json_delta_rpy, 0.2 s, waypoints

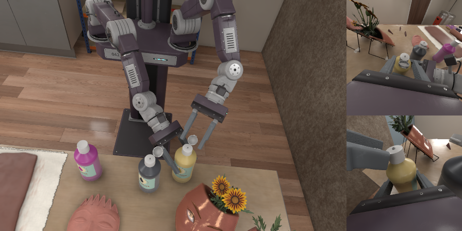R 652 226 86, 64 62 -44, 70 -72 0, 71. L 623 235 185, 72 -39 -57, -47 -88 0, 54. Camera 1074 141 836, -65 3 -76, -6 99 9

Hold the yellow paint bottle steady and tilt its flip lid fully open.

{"right": {"position": {"x": -0.1, "y": -0.4, "z": 0.9}, "rotation": {"roll": 0.2, "pitch": -0.2, "yaw": 0.0}, "grip": 0.89}, "left": {"position": {"x": 14.2, "y": -7.6, "z": -5.2}, "rotation": {"roll": 2.2, "pitch": 3.9, "yaw": 0.1}}}
